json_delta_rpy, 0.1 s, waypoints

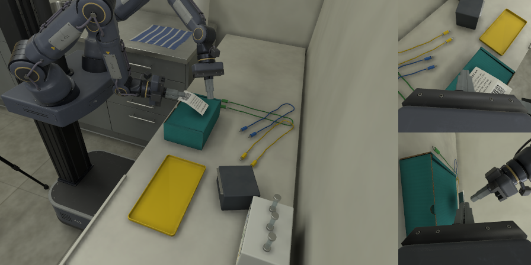R 525 1 143, 93 33 -17, 17 2 99, 0. L 634 17 161, 32 -47 -82, -83 -56 0, 0. Base. Camera 838 -819 720, -21 73 -66, 95 32 6

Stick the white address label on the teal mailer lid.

{"right": {"position": {"x": 0.2, "y": 0.1, "z": 0.1}, "rotation": {"roll": -0.1, "pitch": -0.3, "yaw": 0.4}}, "left": {"position": {"x": -0.5, "y": -14.8, "z": 0.1}, "rotation": {"roll": 0.0, "pitch": -0.1, "yaw": 0.0}}, "base": {"forward": -0.1, "left": 0.3, "turn_left": 0.0}}
